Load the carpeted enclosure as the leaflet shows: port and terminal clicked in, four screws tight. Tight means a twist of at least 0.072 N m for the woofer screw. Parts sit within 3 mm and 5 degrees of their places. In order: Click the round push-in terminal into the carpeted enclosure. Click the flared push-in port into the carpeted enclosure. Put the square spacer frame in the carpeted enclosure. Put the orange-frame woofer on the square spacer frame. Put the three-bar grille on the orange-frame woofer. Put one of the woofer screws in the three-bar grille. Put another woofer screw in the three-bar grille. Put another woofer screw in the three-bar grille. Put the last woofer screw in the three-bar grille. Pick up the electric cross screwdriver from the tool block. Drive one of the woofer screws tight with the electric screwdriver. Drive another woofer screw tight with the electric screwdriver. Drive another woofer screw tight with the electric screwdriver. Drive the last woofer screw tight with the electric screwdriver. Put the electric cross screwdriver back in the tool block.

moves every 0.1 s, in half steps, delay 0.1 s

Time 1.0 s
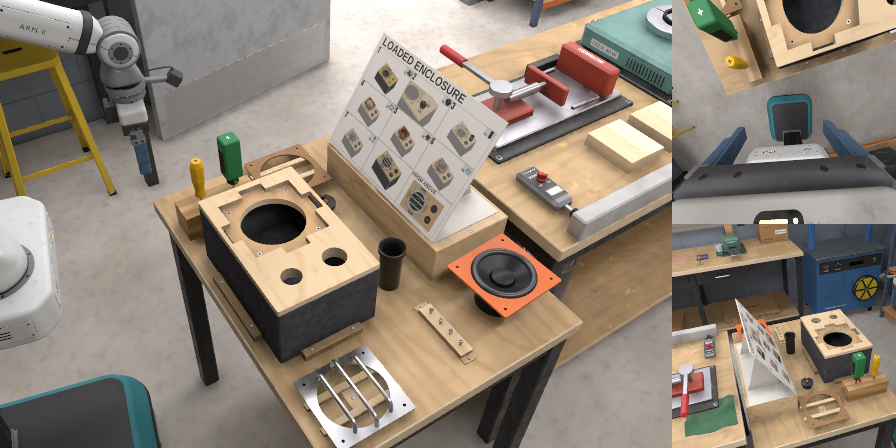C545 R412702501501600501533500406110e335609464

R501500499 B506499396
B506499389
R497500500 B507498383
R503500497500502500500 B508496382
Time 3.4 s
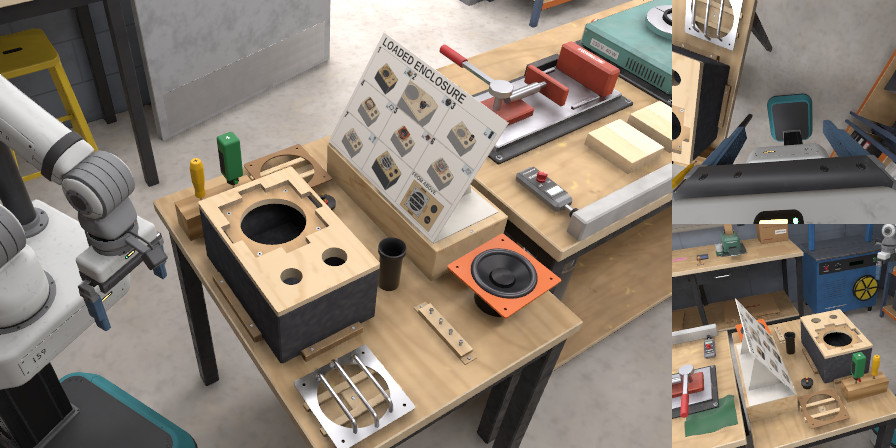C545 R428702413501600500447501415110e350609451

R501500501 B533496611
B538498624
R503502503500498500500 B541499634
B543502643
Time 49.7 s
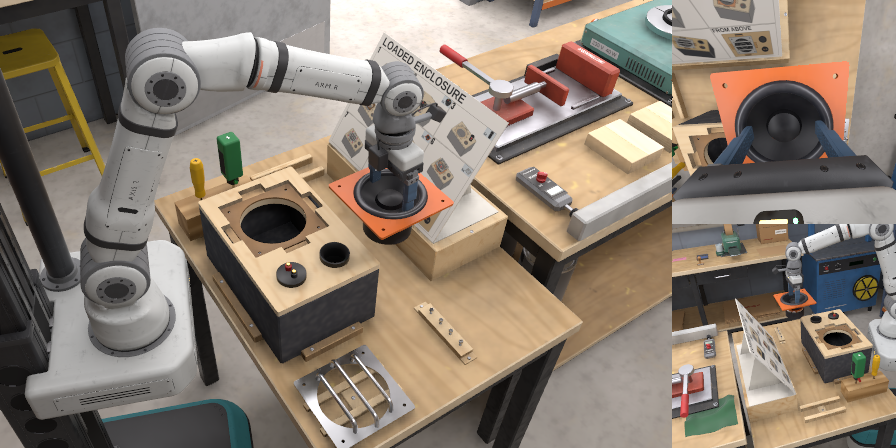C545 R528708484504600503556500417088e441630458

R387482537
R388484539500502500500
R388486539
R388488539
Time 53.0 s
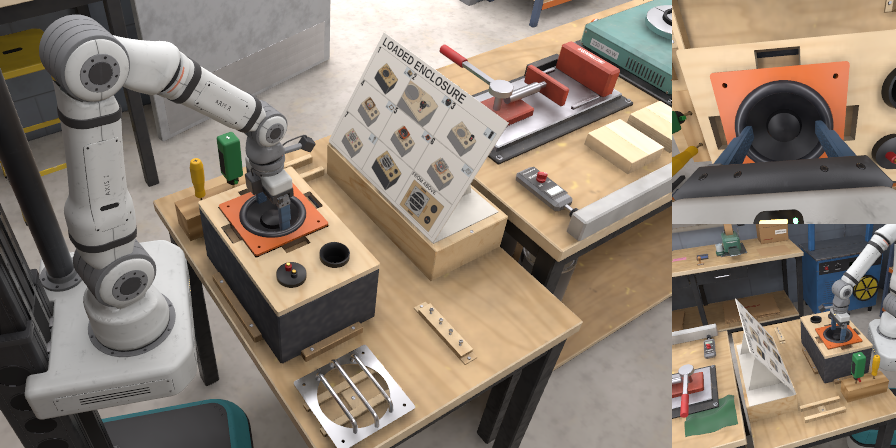C545 R473742502504600502554500416088e416625456

R500506500
R499506499
R499504499
R499502499500500500500
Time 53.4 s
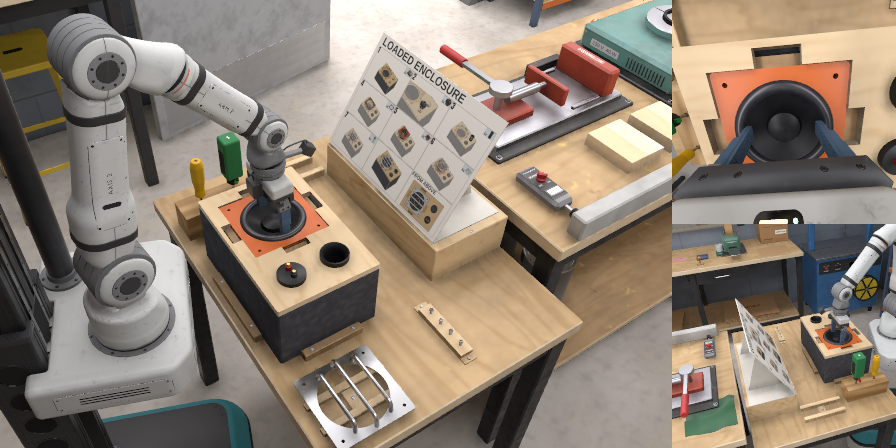C545 R473745502504600503554500416088e418625457

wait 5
R499502499500500500490
hold
hold
hold
hold
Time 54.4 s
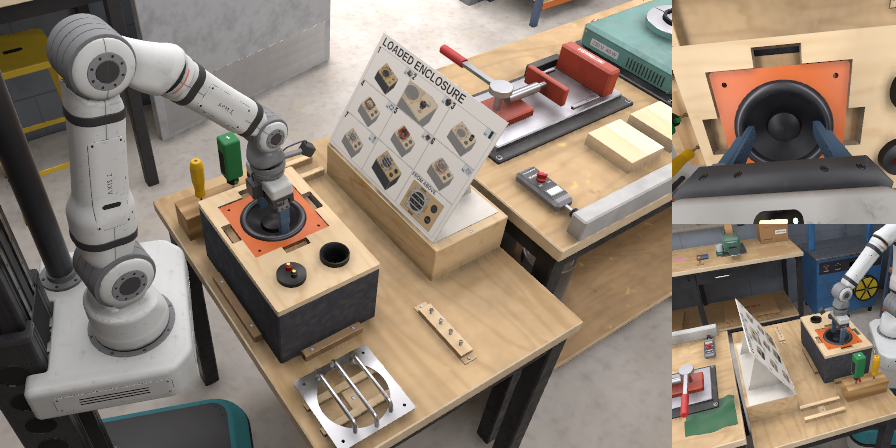C545 R473745502504600503554500416078e418625457

hold
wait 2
R500472500
R503446494500504500528
R510432479500512500500
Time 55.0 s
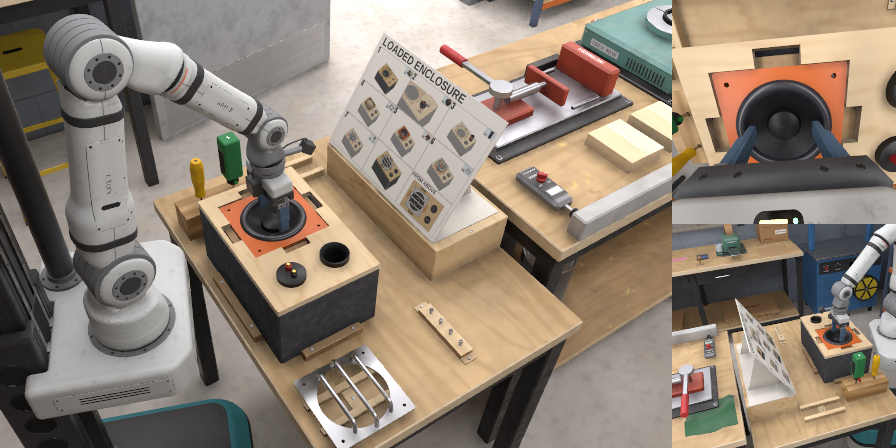C545 R473742502504600503554500416078e417625456

R521438459500518500500
R536452435499526501500
R545466415499532501500
R550484404499540501500
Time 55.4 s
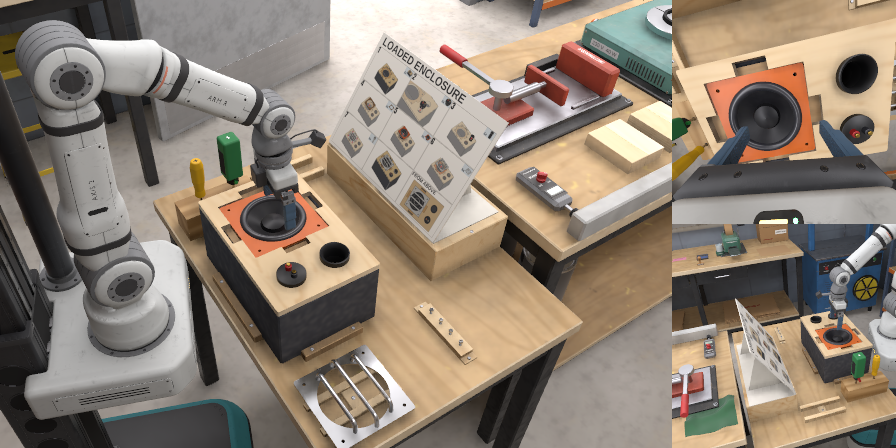C545 R478730492503600502541501409104e410624450

R552496399499546501500
R552506397499550501500
R552512397499552501500
R552518397499554501500
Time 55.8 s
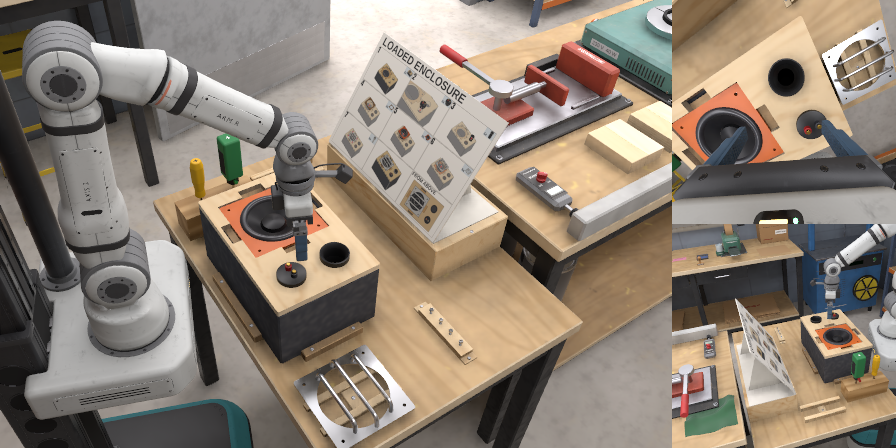C545 R489729471503600502509501400106e410624449

R553522398497558500500
R553526398497558500500
R550530401499558501500
R549538402499556501500
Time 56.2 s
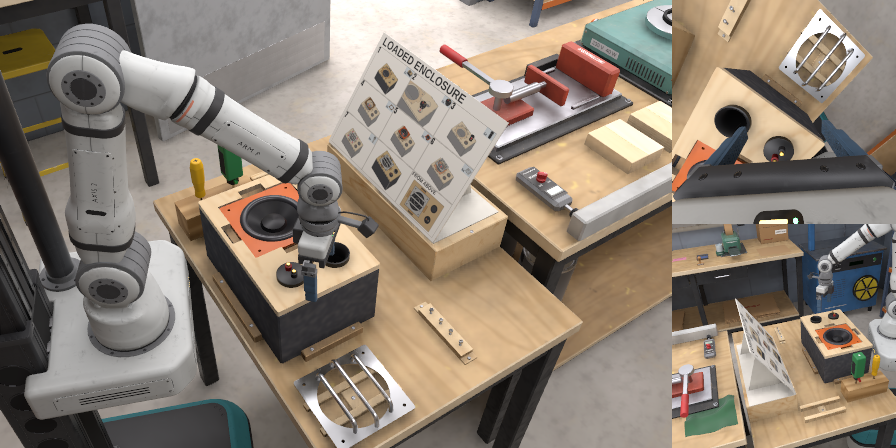C545 R500734451502600501469501405106e420625449

R548548406499554501500
R545558412499550499500
R541568419499548499500
R535580431500544500500
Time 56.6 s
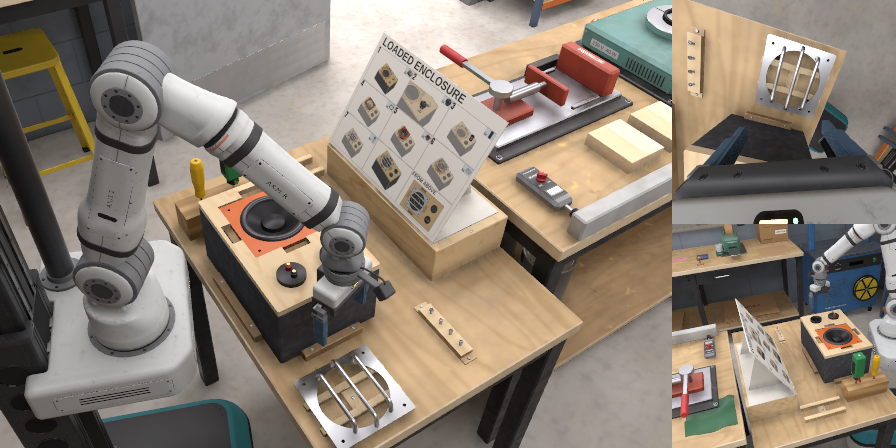C545 R509744432501600500437501423106e435628444

R529590445500538500500
R520596463499530501500
R511592477497524500500
R504570490499516499500
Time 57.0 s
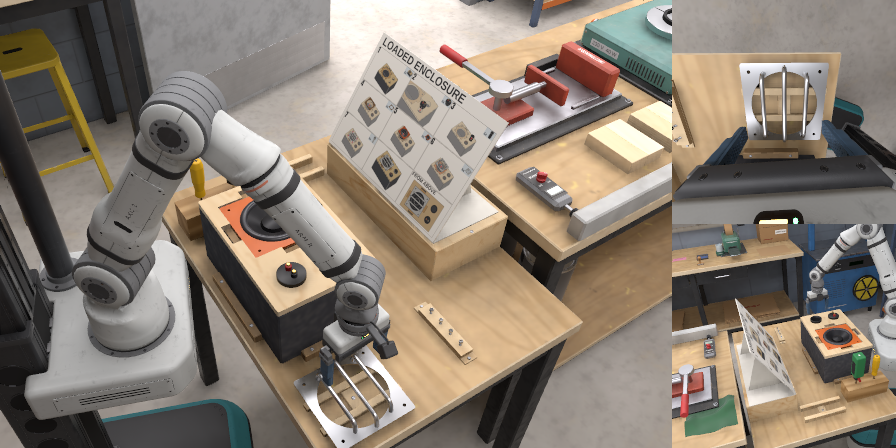C545 R515762422500600501419500441106e452635437

R501542496
R500518500
hold
hold
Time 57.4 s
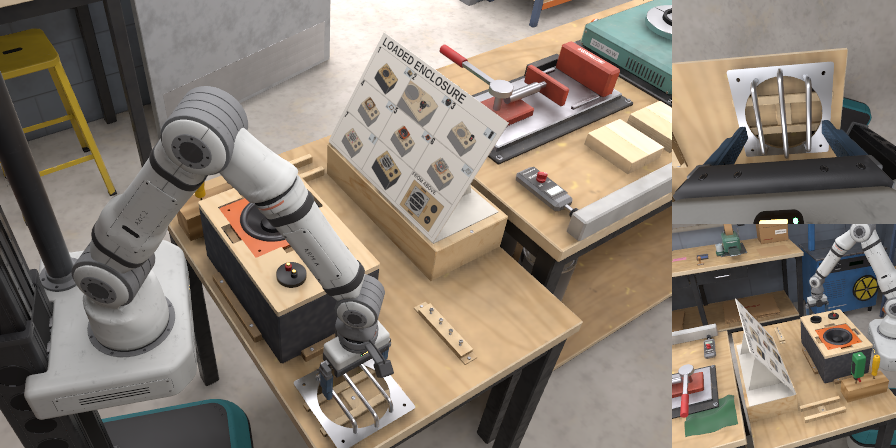C545 R515770421501600500416501445106e459639435

hold
hold
R501508499
R501518496
R501526496
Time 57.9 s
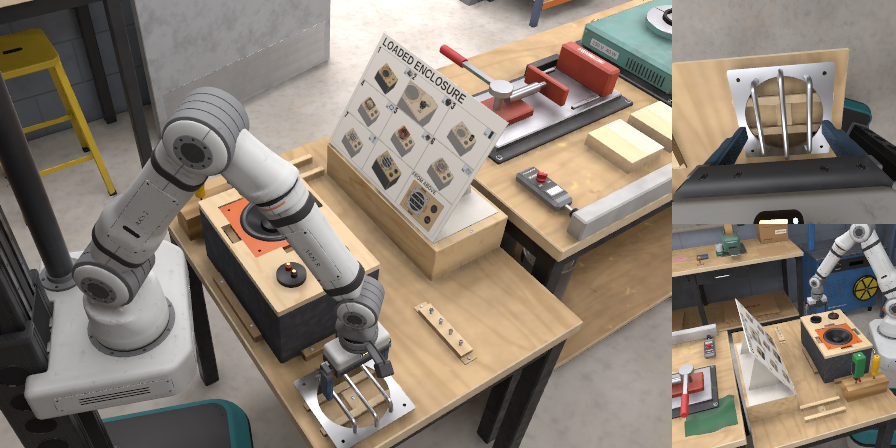C545 R515771421501600500416501445106e460640435

R501530499
R500526500
R499520501
hold
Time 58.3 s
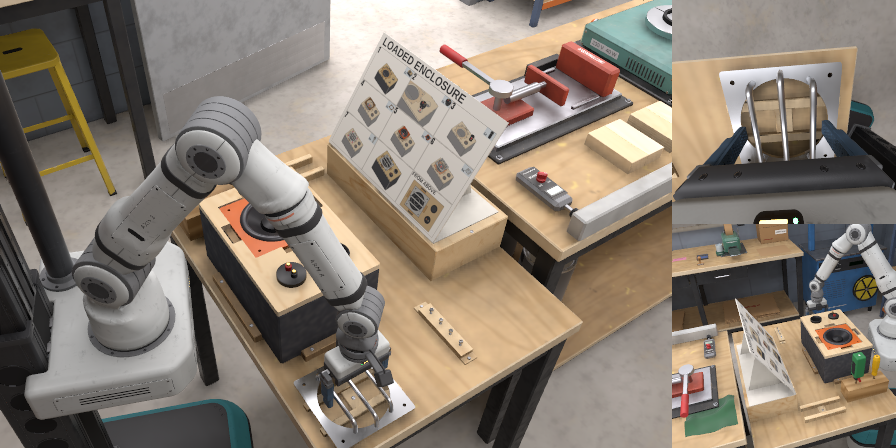C545 R516776420501600500416501445106e464643434

hold
R500500500
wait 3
R500498500500502500470
hold
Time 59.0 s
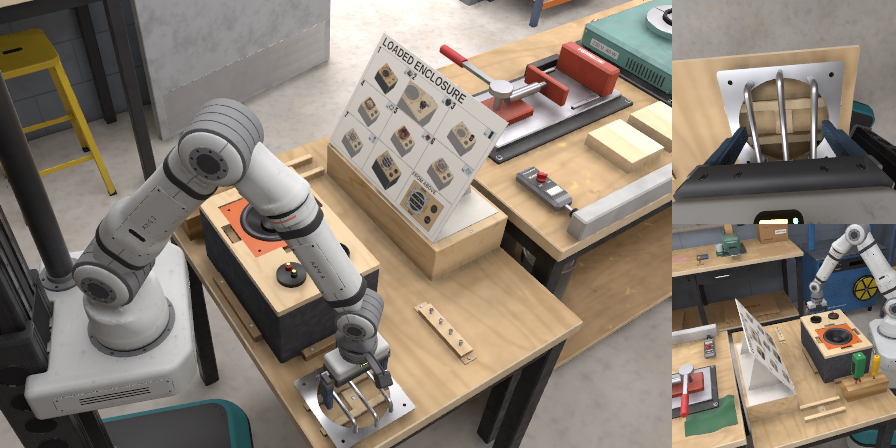C545 R515777420501600500416501445106e464643434

R500500500500500500500
hold
hold
hold
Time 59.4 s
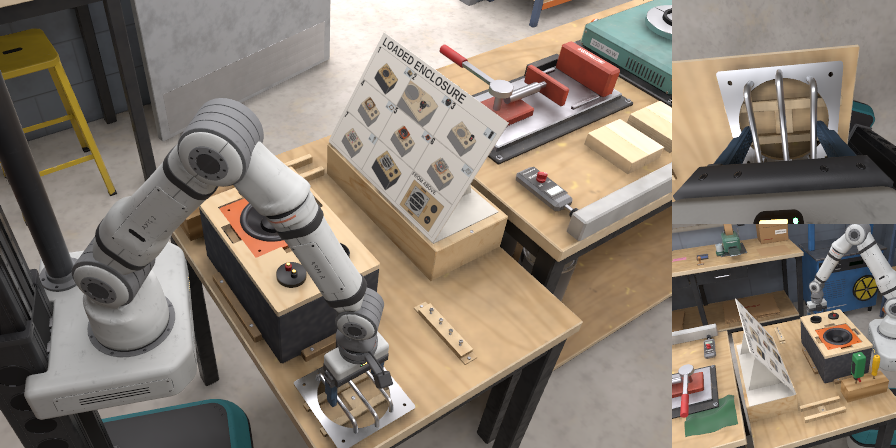C545 R515777420501600500416501446088e464643434

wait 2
R500472500
R500442500
R499408501
R499390504
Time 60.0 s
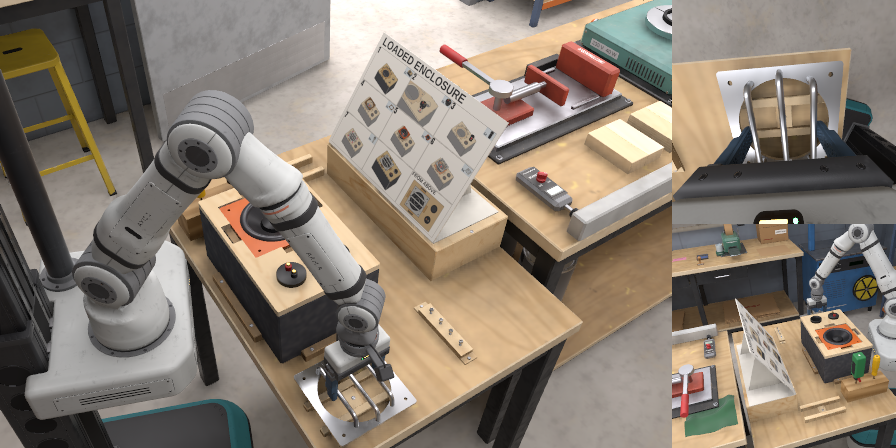C545 R515770420501600500416501446088e461641435

R496384513
R492386520
R485392530
R480398540
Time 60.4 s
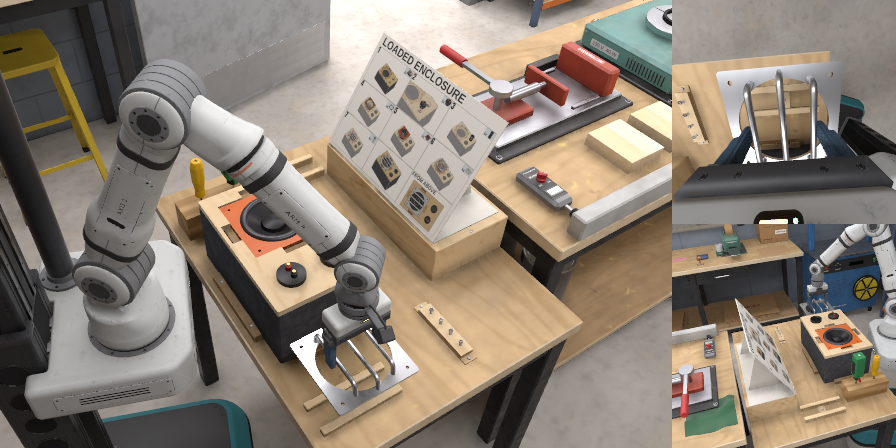C545 R514747423501600500416501446088e445632439

R475410554
R468422564
R462436575
R458450582
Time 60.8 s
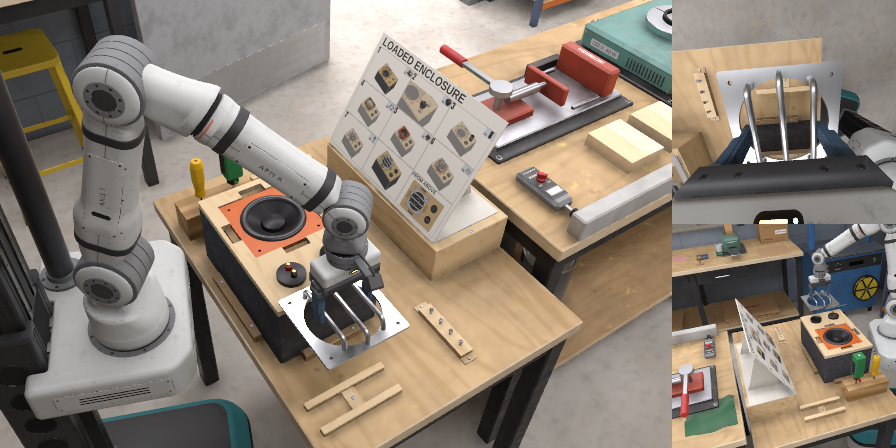C545 R508729435501600500416501446088e429627445

R454466592
R451476598
R447488602
R447496602
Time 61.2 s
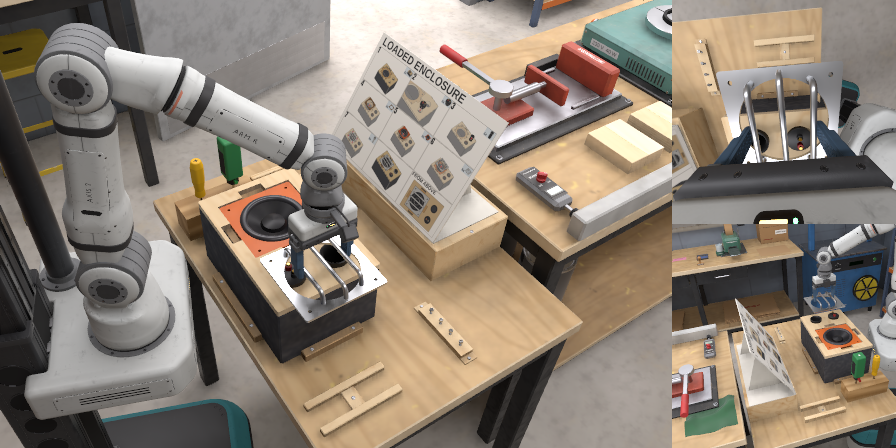C545 R498723454501600500416501446088e416624449

R448504603
R448506603
R447506605
R447506605
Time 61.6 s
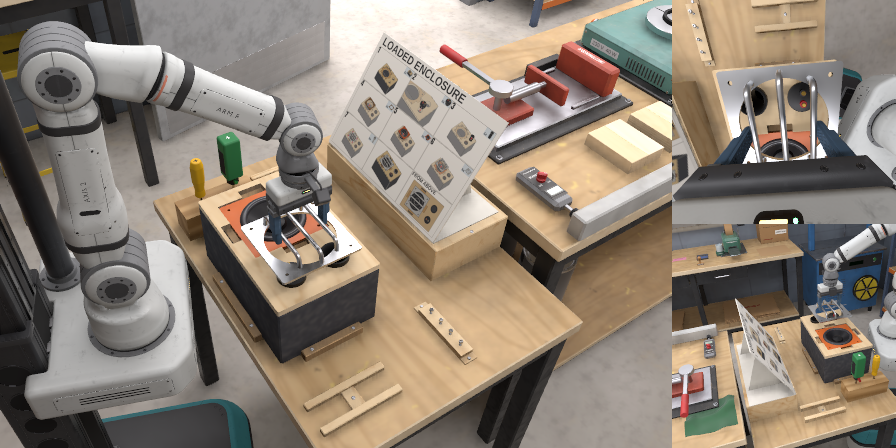C545 R487724475501600500416501446088e409624449

R448510603
R450518599
R455534585
R465546567
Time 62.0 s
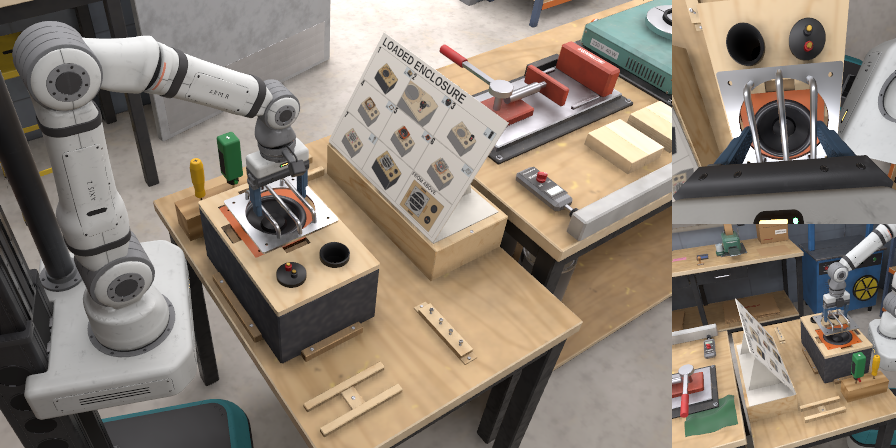C545 R476727495501600500416501446088e409624449

R480544540
R492534514
R499518501
hold
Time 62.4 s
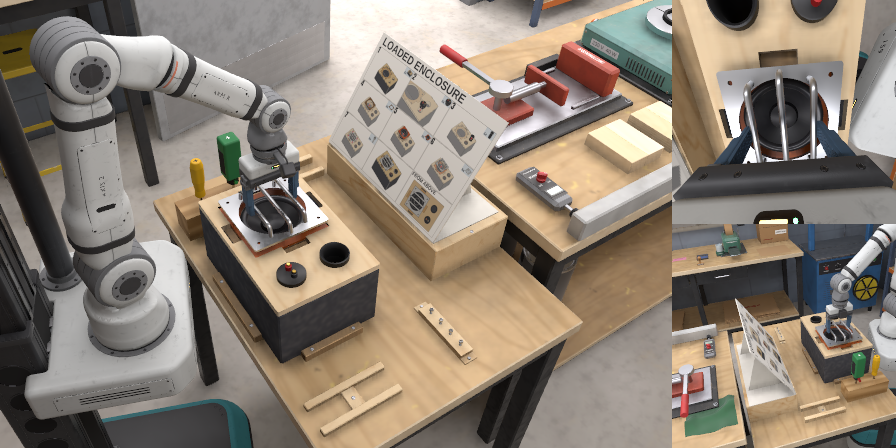C545 R473735502500600501416501446088e414624454

hold
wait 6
R499502501
R499510501
R500516500
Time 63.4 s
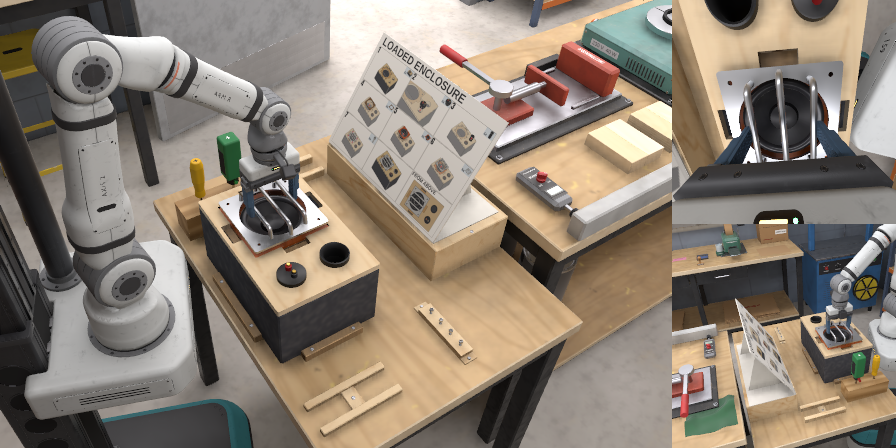C545 R473736502500600501416501446088e414624454

R499516499
R499510499
hold
hold
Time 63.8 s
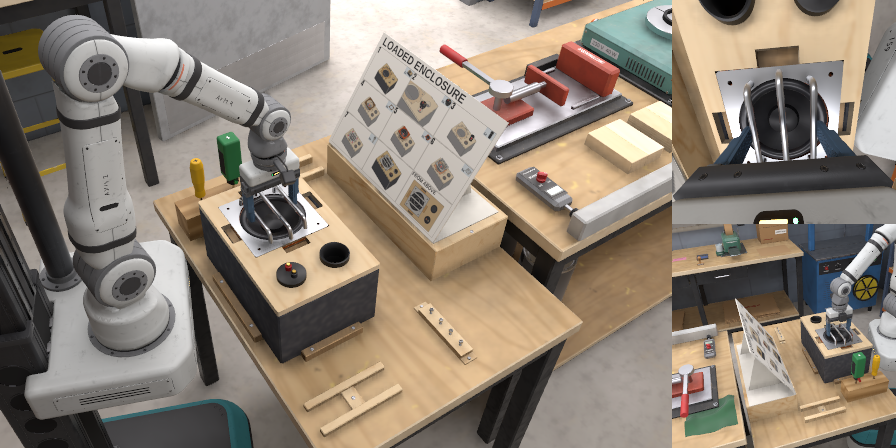C545 R473739502500600501416501446088e416625456

hold
hold
R500502500500500500512
hold
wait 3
